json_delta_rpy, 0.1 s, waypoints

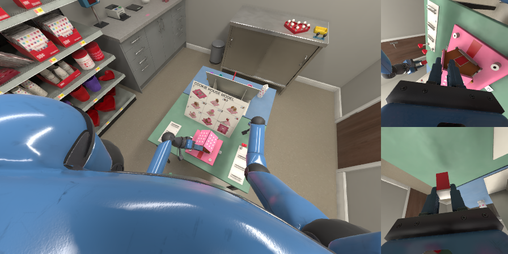R 660 -292 94, 40 -29 -87, 59 81 0, 29. L 370 52 142, 22 -77 -61, 10 64 -77, 18. Base. Camera 92 20 913, 46 15 -87, 31 -95 0

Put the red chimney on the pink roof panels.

{"right": {"position": {"x": -16.8, "y": 27.5, "z": 19.0}, "rotation": {"roll": 0.0, "pitch": 0.0, "yaw": 8.5}, "grip": 0.00}, "left": {"position": {"x": 5.6, "y": 40.6, "z": 11.3}, "rotation": {"roll": 0.2, "pitch": -0.4, "yaw": -0.6}, "grip": 0.61}}
